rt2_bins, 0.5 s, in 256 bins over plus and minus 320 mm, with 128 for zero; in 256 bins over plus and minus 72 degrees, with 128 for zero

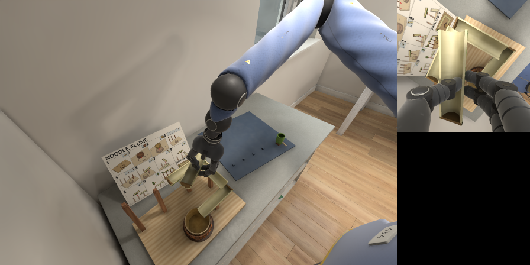R 618 46 1090, 19 17 -97, -86 -45 -25, 0, tips 0 -12 176, 15 9 178, -15 9 178. Base. Camera 279 275 1678, 59 -41 -69, -62 -78 -7

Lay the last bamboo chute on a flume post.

0 145 179 133 131 126 94 255 128 128 128 128 128 128 128 128 128 128 128 128
